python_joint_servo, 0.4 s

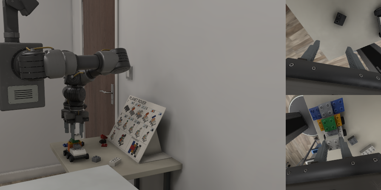R joints 93 1 -115 131 -68 -13 -47, 312 -73 121, 0 0 -100, 99 -10 0, 31. L joints 90 20 -118 127 -67 -17 -35, 368 160 92, 0 0 -100, -74 -67 0, 71. Torso joints 801. Base. Camera -253 -1456 571, 56 81 -16, 82 -57 1
right.servo_j([1.629, 0.020, -2.012, 2.293, -1.194, -0.234, -0.826])
right.gripper.move(0.031)
left.servo_j([1.565, 0.351, -2.053, 2.213, -1.172, -0.289, -0.604])
left.gripper.move(0.071)
torso.move(0.801)
base.move(0.000, 0.000, 0.000)

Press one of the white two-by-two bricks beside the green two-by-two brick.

right.servo_j([1.629, 0.001, -2.002, 2.271, -1.198, -0.219, -0.865])
right.gripper.move(0.020)
left.servo_j([1.565, 0.352, -2.053, 2.214, -1.172, -0.290, -0.604])
